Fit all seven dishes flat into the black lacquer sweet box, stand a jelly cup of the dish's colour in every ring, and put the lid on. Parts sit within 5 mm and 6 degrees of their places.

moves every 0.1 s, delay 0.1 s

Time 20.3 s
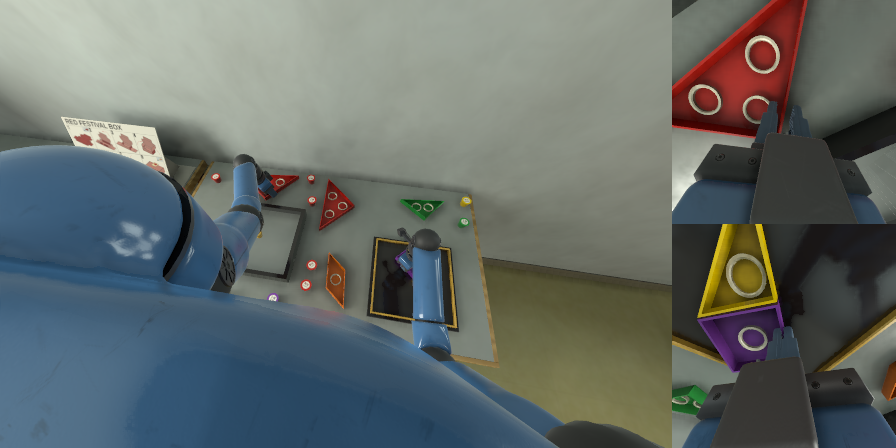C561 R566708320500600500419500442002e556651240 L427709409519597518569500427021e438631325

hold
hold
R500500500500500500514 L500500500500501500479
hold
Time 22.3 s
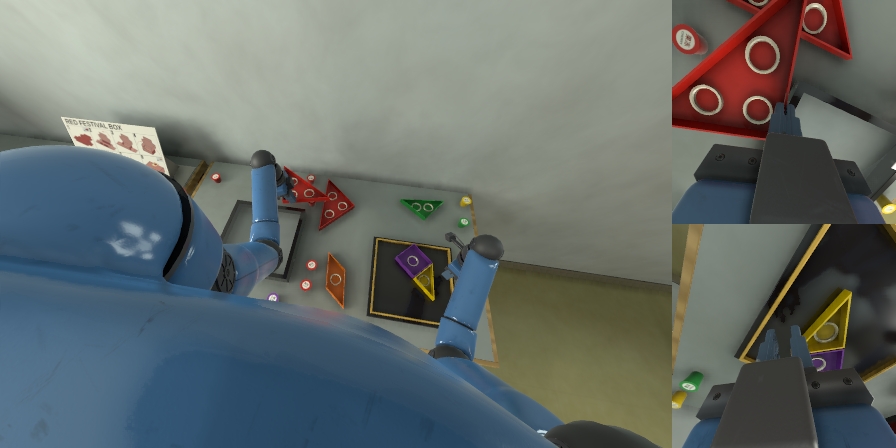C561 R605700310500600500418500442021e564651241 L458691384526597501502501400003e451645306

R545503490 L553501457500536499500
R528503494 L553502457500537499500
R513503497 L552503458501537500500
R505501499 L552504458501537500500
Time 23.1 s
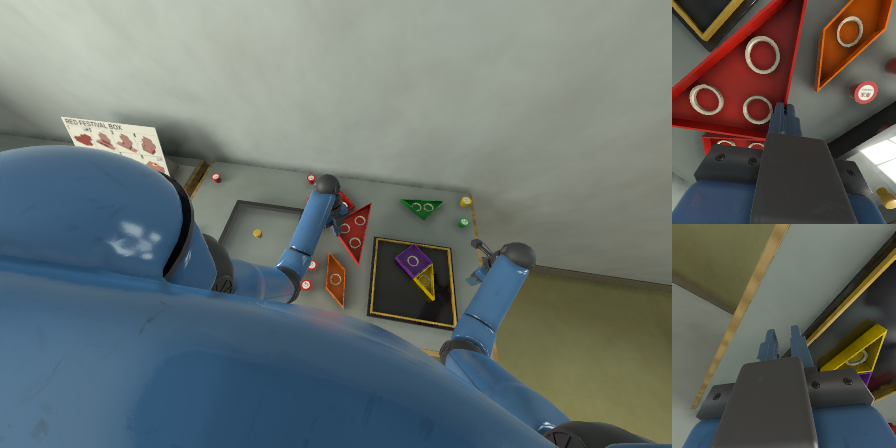C561 R623702306501600500419500442021e572649244 L504694347512597480411502454003e464651287

L552505458500537499500
L552505459500537499500
L552504459500536500500
L552504460500536500500
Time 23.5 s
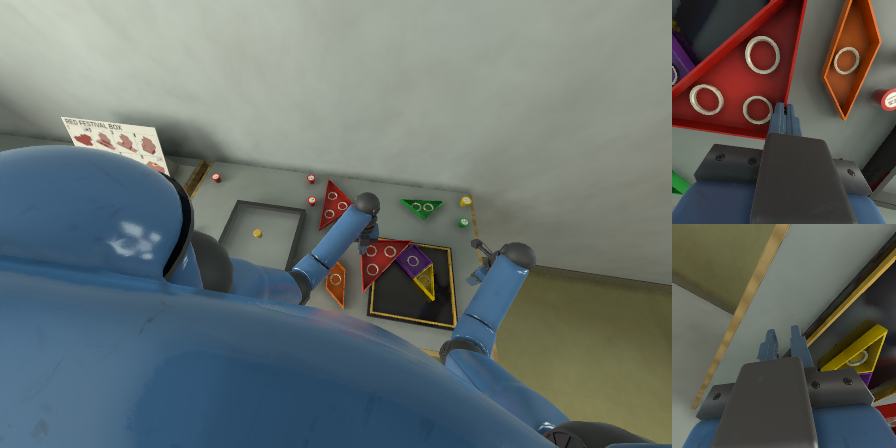C561 R623702306501600500419500442021e572649244 L526696329500597477400502508003e471650285

L552504460499536500500
L552503460499536500500
L551503461499536500500
L544503466499531500500
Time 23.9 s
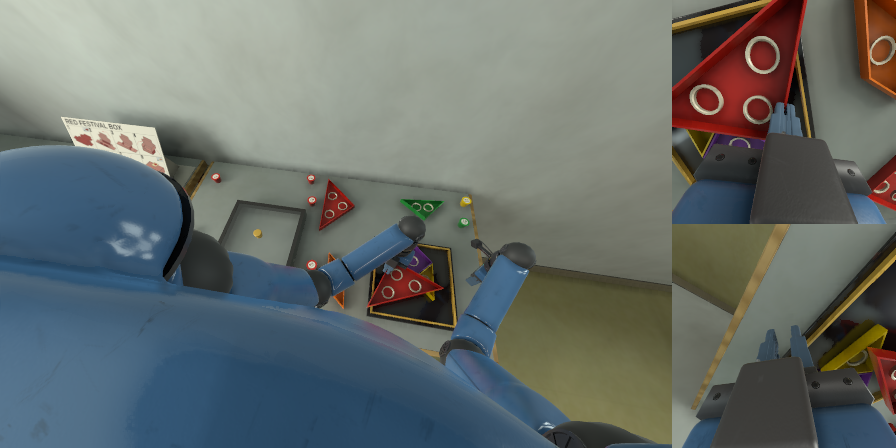C561 R623702306501600500419500442021e572649244 L549698312486597481419500559003e485647285

L535502473499524500500
L522502484499515500500
L510502492499507500500
L503501497
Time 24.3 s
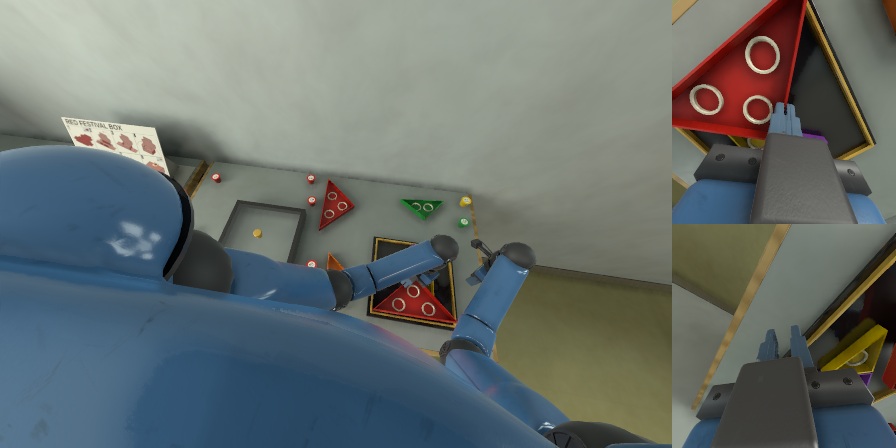C561 R622702306501600500419500442021e571649245 L561699302479597485441500581003e498641283

L501500499500501500500
hold
hold
hold
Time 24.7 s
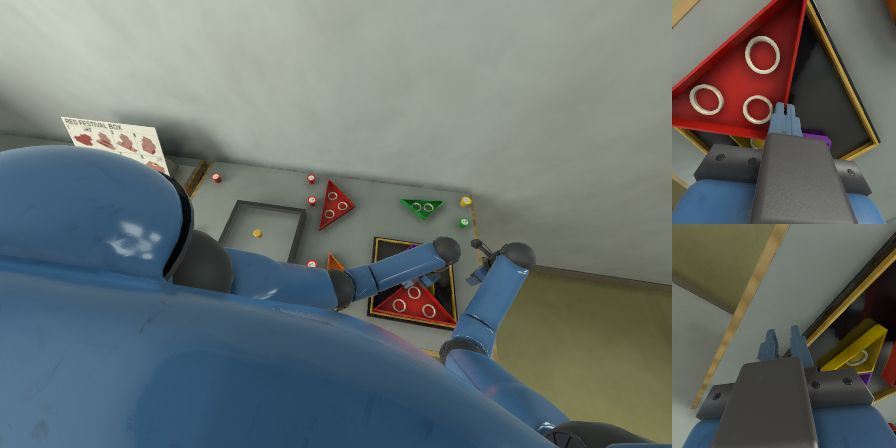C561 R623702306501600500419500442021e572649244 L562699302479597486442500582003e499641283

L500499500
hold
L501501502499499500500
L502503503498499500500
L502503502
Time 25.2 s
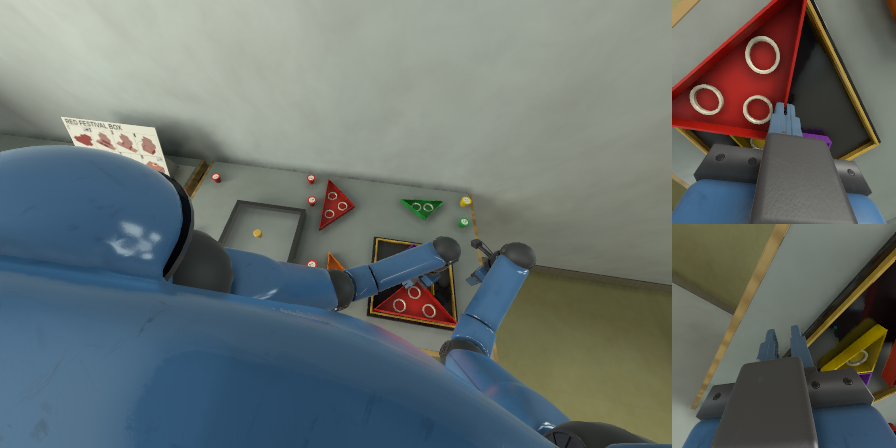C561 R623702306501600500419500442021e572649245 L562699302479597485442500581003e499641283

L500502501
L500503500
L500505500
L501506500
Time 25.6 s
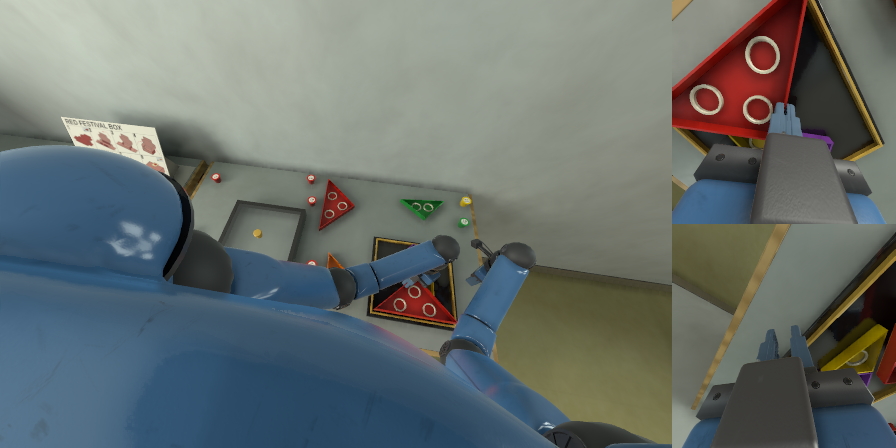C561 R622702306501600500419500442021e572649244 L563701303479596484441501581003e500640284

L502506501
L502506501
L501506500
L500506500
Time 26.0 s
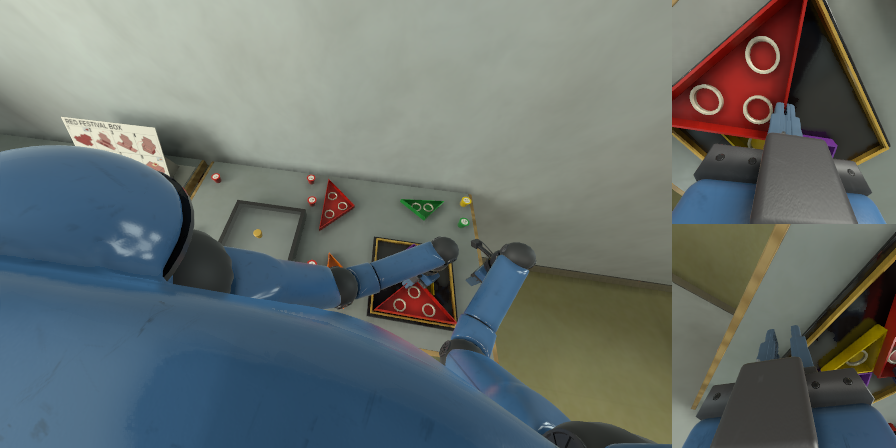C561 R623702306501600500419500442021e572649244 L563704303479596484442501581003e501639284

L500505500
L500504500
L500502500
hold
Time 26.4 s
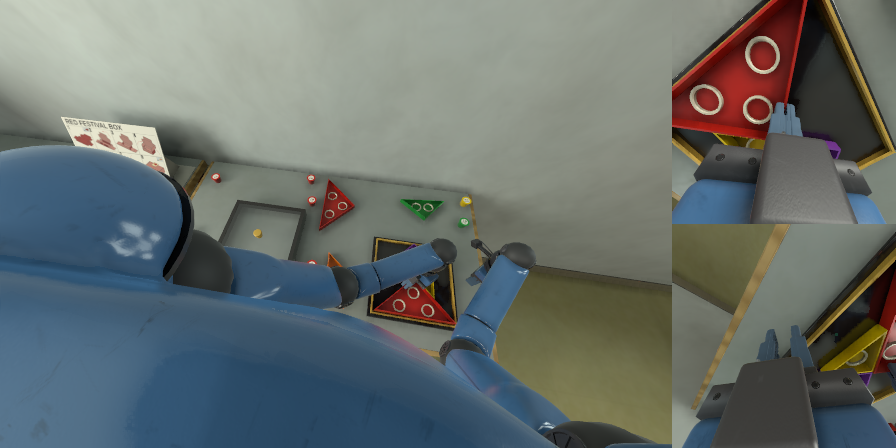C561 R623702306501600500419500442021e572649245 L564707303479596484441501581003e502639284

hold
L500500500500500499513
hold
hold
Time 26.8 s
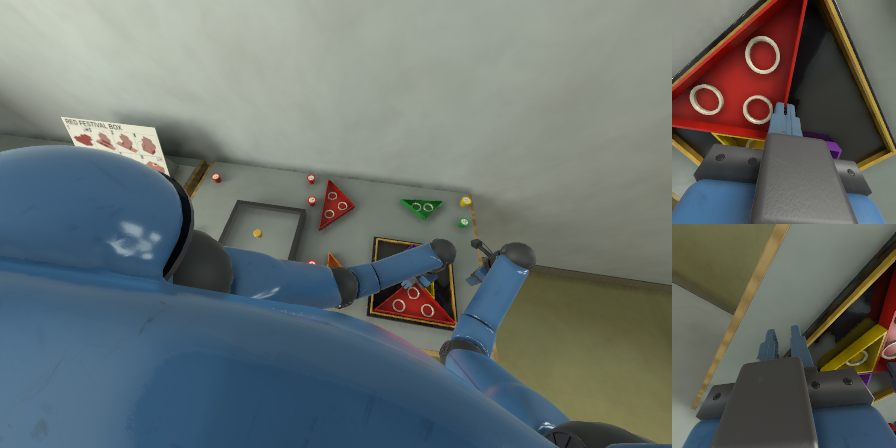C561 R622702306501600500419500442021e572649244 L563707303480597484442501581003e501639284

hold
hold
hold
L500498499
L500491499
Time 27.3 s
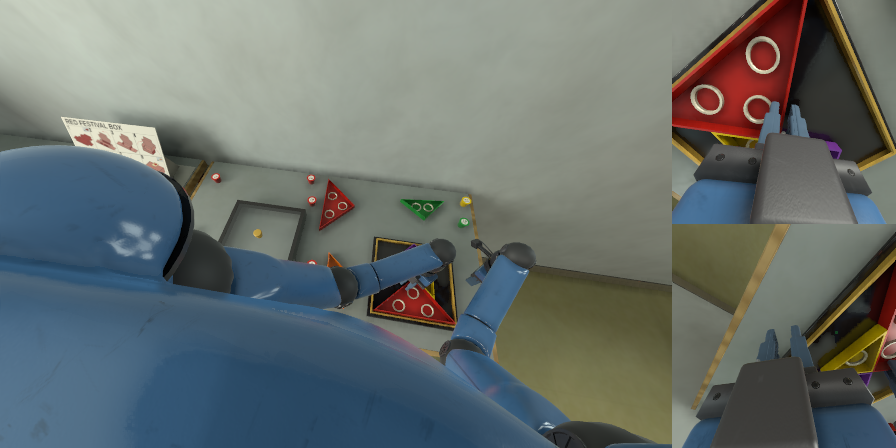C561 R623702306501600500419500442021e572649245 L564707303480597484442501581016e501639284

L498484500500499500505
L492483503500495500500
R498500500500499500500 L483486506500490500500
R491499501500495500500 L469490510501481499500
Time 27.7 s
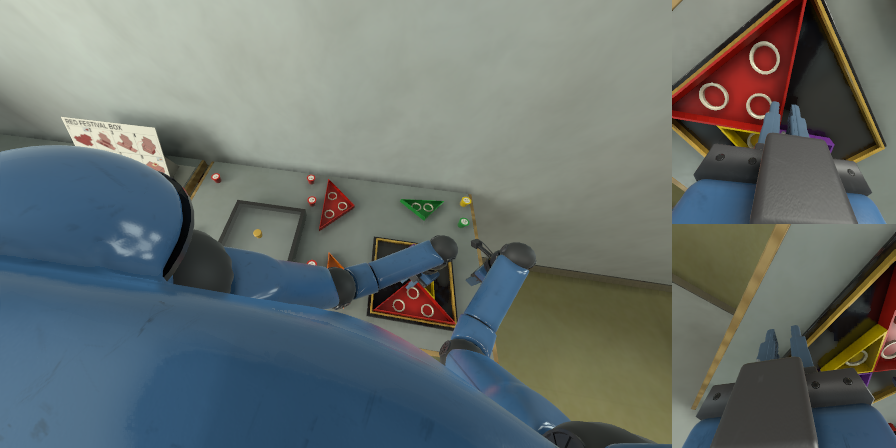C561 R622702306501600500419500442021e572649245 L562701303481597484439501579016e499641284

R482498503500488500500 L457492515501473498500
R467498505500477500500 L447494518501467498500
R454498507500468500500 L442496520502463499500
R444497509500462500500 L440497521502462500500
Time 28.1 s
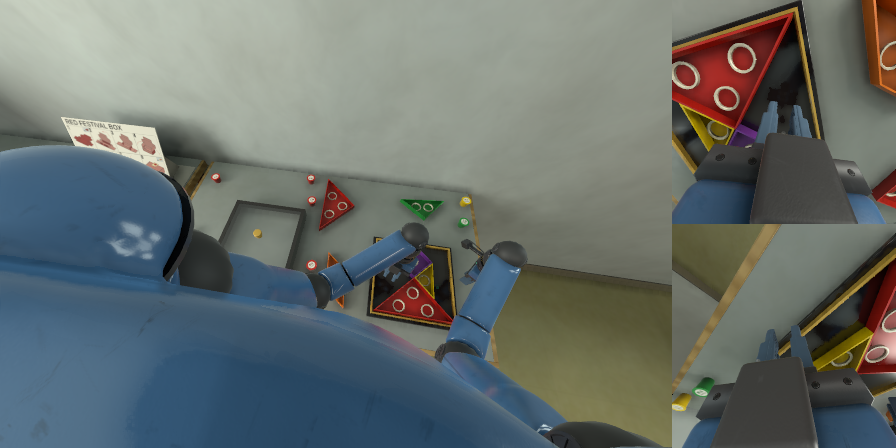C561 R614702308500600500431500427021e568650242 L545698310491597479414502551021e481648282

R439497510500458500500 L440498522502462500500
R437499510500456500500 L440499522502462500500
R437499510500456501500 L440499522502462501500
R437499511500456501500 L440498523502462502500
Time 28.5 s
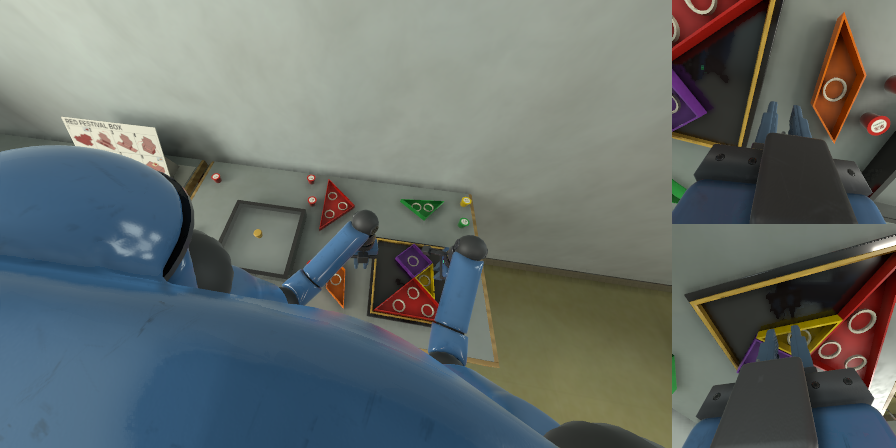C561 R588701312501600500487500401021e560652237 L519696319504598480400503495021e462653274

R437499511500456501500 L440498524501462502500
R437500511500456501500 L439498524501462502500
R437500511500456501500 L439497524501462503500
R437500511500456501500 L439496524501462504500
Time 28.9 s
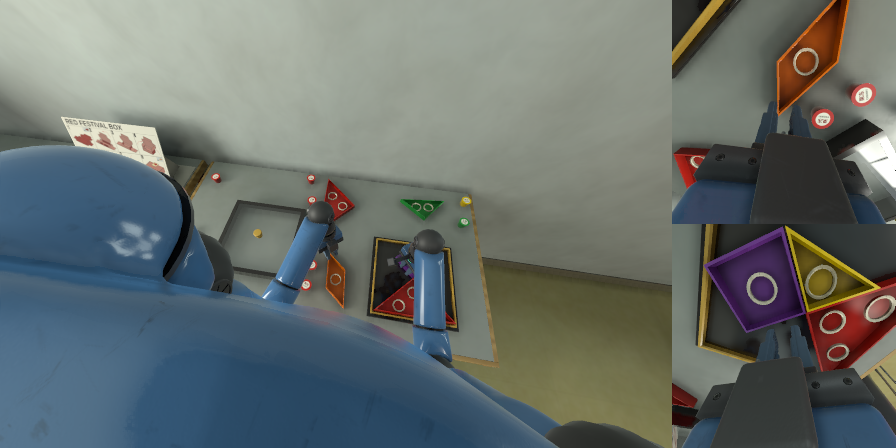C561 R561700316501600501552500415021e555652237 L492695329512598487419502441021e455653265

R437500511500456500500 L438496524501462504500
R436501511500456500500 L437496523501462503500
R436502511499456501500 L437495524501462503500
R437502512499456501500 L437495525500462504500
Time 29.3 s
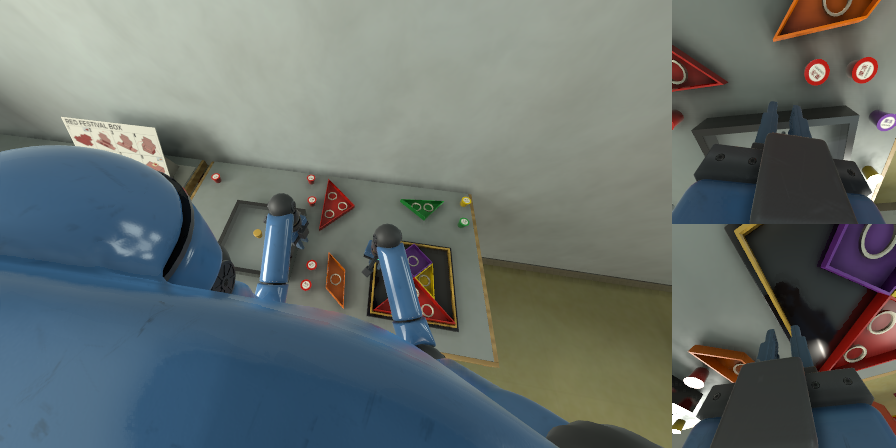C561 R533701321501600501594499466021e550651243 L465693339514599495464500407021e456653264

R438501512500457501500 L437496525500462504500
R446501510500463501500 L437497524500462504500
R458501507500471501500 L436498523499461503500
R474501505500482500500 L436499523499461503500
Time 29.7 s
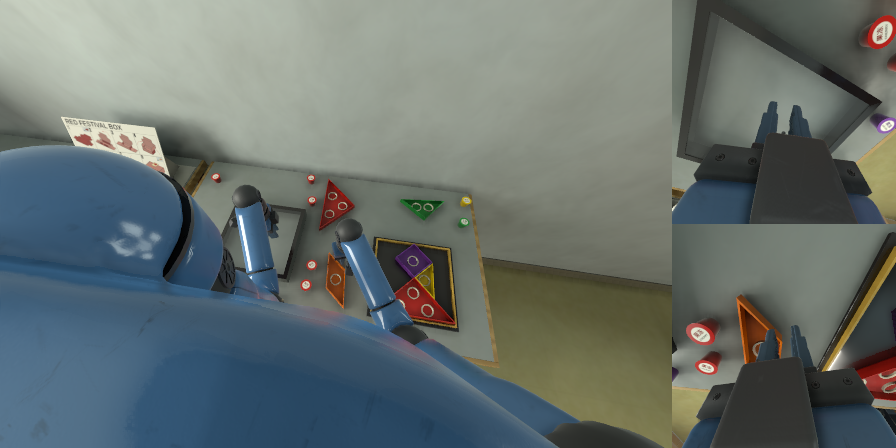C561 R507702325500600500596500528021e541647253 L438691349510599502521500402021e454653273

R487501503501491500500 L436500523499462503500
R495501501 L437502523498462503500
L437504523498462503500
L437508523498462503500
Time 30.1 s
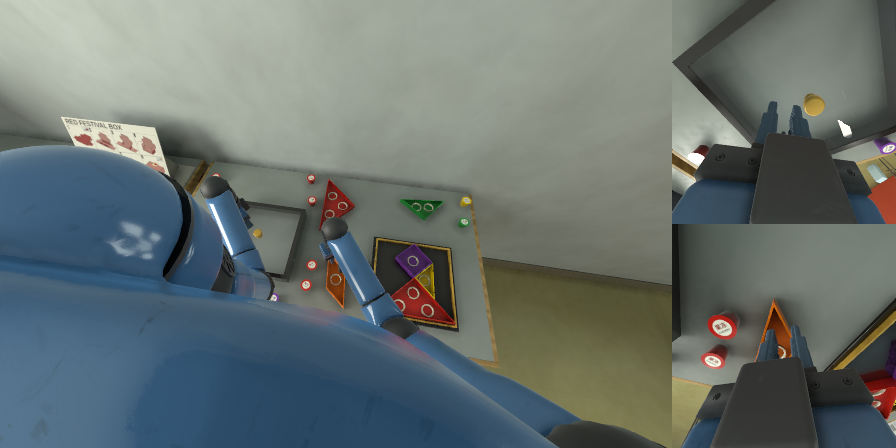C561 R499702326501600500589499545021e537645256 L411692359506600504572499430021e445650288

L436511523498462502500
L436513522498462501500
L438513522498463501500
L447513519498467501500
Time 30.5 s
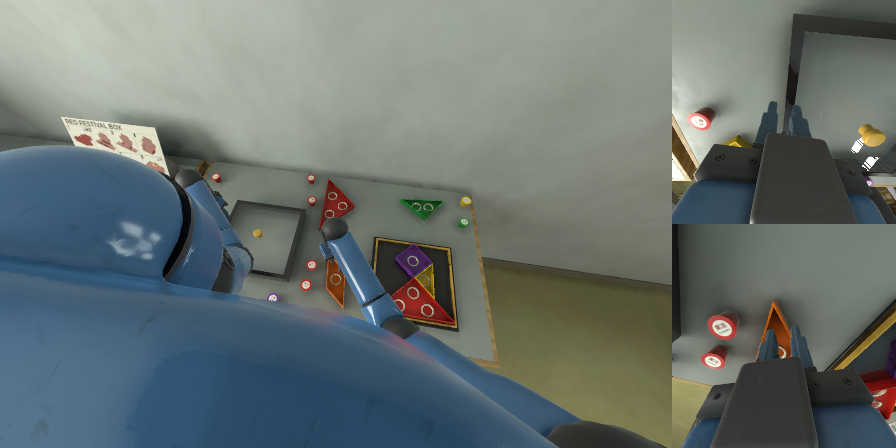C561 R499702326500600501589499545021e537645256 L383696368502600502598499480021e430642303

L458512515498474501500
L474511509499484501500
L487508505500492501500
hold
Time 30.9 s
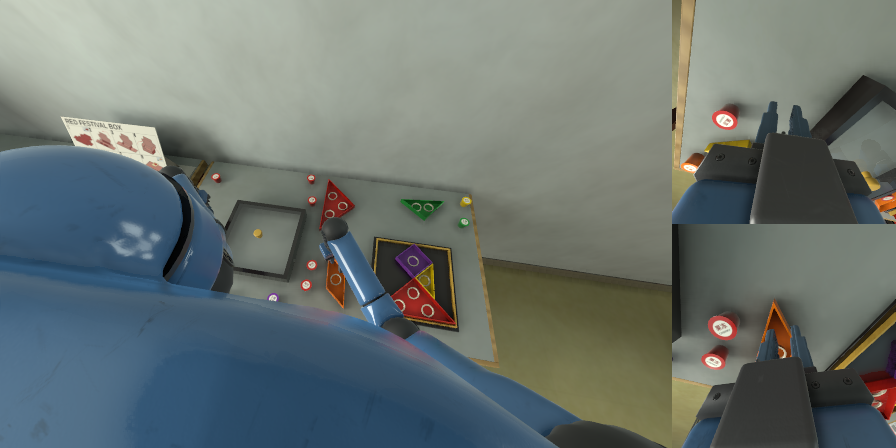C561 R499702326500600501589499545021e537645255 L365702374501600500598499519021e416628315

L499500500
hold
hold
L500500501 B500499501
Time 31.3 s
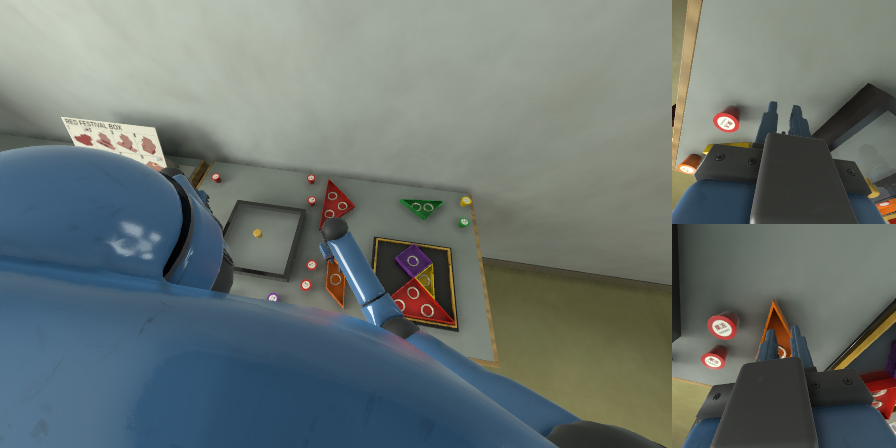C561 R499702326500600501589500545021e537645256 L364703375501600500598499522021e414627316

B502491510
B506478526
B510464544
B513455555
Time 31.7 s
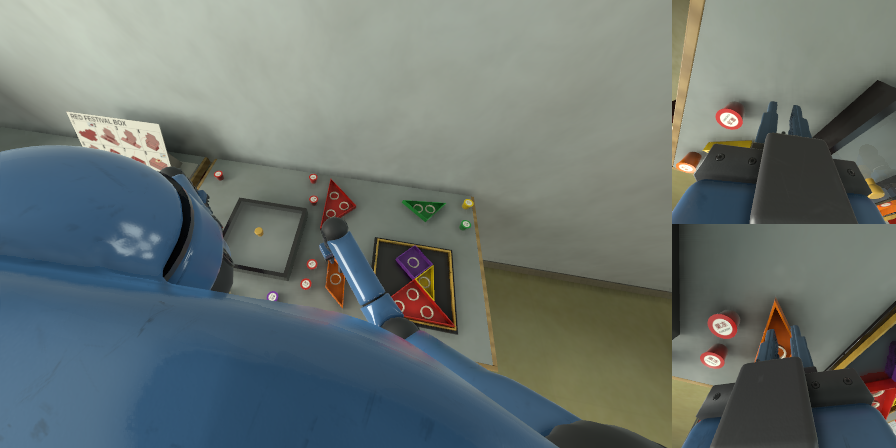C561 R500702326501600500589499545021e539645255 L365704374501600500598499521021e416627315

B514452558
B513455555
B510464545
B506477530
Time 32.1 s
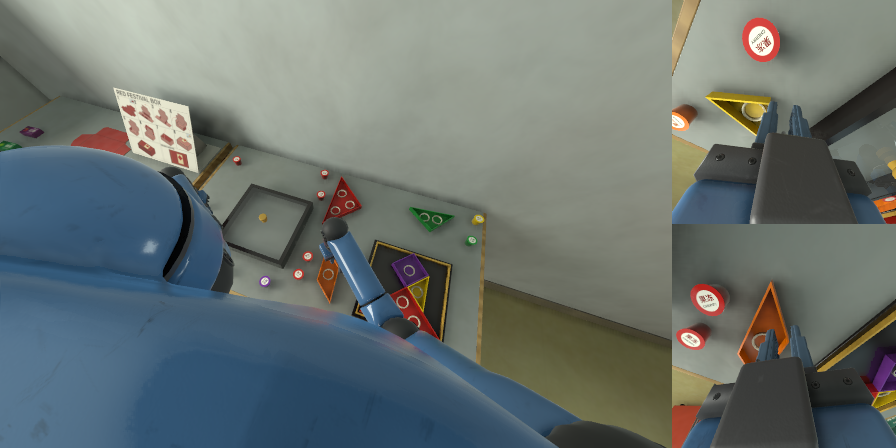C561 R498702327500600501590500545021e535645257 L363702375500600500598500521021e413627317

hold
hold
hold
hold
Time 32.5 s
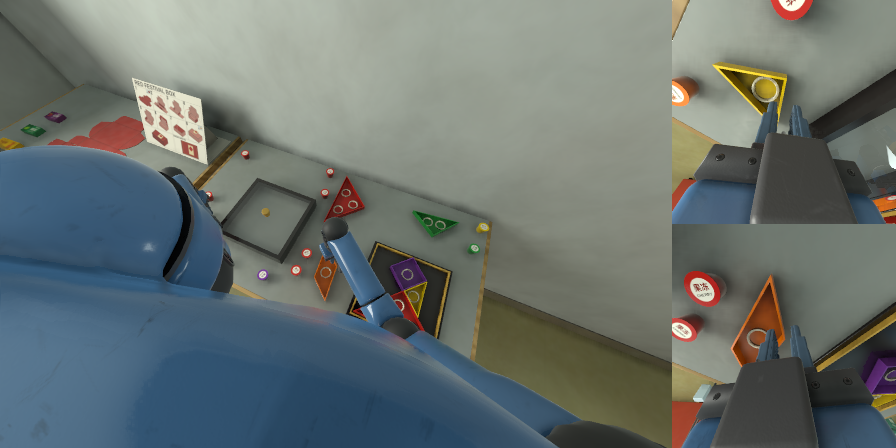C561 R499702326500600501589500545021e536645256 L363703375500600500598500521021e414627316

hold
hold
hold
hold
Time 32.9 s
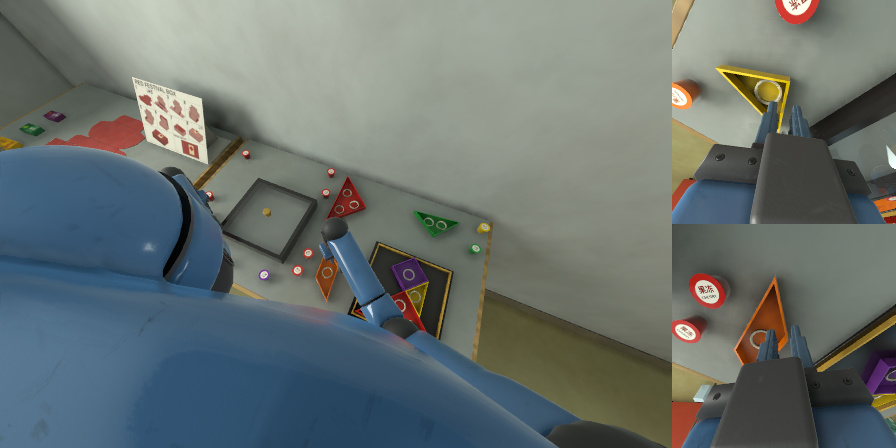C561 R499702326500600501589499545021e537645256 L364703375501600500598500521021e414627316

hold
hold
hold
hold
